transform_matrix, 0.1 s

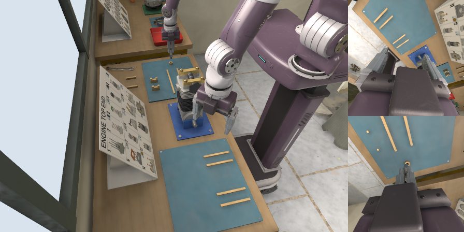R 389 -427 108, 1 0 -100, 99 -13 1, 9. L 398 267 283, 0 0 -100, 70 -72 0, 94. Base. Camera 587 657 787, -12 -65 -75, -98 21 -2
right matrix: 0.126 0.992 0.006 0.389 0.992 -0.126 0.004 -0.427 0.005 0.005 -1.000 0.108; gripper: 0.009
left matrix: 0.718 0.696 0.003 0.398 0.696 -0.718 0.002 0.267 0.003 0.001 -1.000 0.283; gripper: 0.094
base: 0.000 0.000 0.000

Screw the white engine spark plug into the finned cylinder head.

right matrix: 0.039 0.999 0.004 0.387 0.999 -0.039 0.005 -0.389 0.005 0.004 -1.000 0.136; gripper: 0.006
left matrix: 0.718 0.696 0.003 0.398 0.696 -0.718 0.000 0.267 0.002 0.003 -1.000 0.283
